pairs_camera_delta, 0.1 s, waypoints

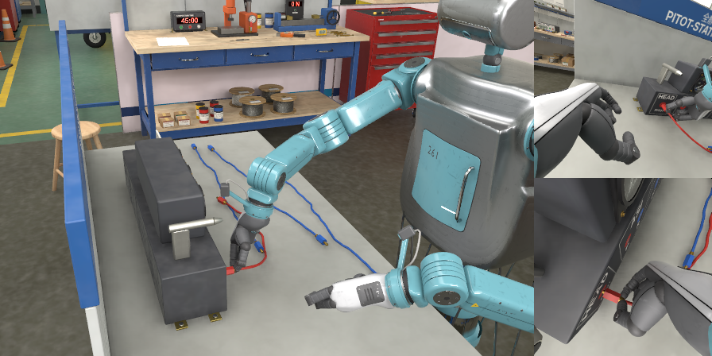R -67 206 1071, -14 92 -38, -26 34 91, 0, tips 15 37 107, 18 56 109, 7 45 63. L 104 209 920, -44 20 88, 85 -21 48, 24, tips 16 -19 106, 17 -74 107, 6 -44 74. Base. Camera 710, 2 -90 -44

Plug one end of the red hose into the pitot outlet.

R: position x=-11 y=-1 z=-3 rotation rx=-0.3 ry=-0.7 rz=+0.8 thumb thumb_x=+4 thumb_y=+14 thumb_z=-9 index index_x=+3 index_y=-15 index_z=-9 middle middle_x=+0 middle_y=+0 middle_z=+0 | L: position x=-3 y=+2 z=+0 rotation rx=+0.2 ry=-0.2 rz=-0.2 grip=+1 thumb thumb_x=+0 thumb_y=+0 thumb_z=+0 index index_x=+0 index_y=+0 index_z=+1 middle middle_x=+0 middle_y=+0 middle_z=+1 | base forward=+0 left=-1 turn_left=+0.0
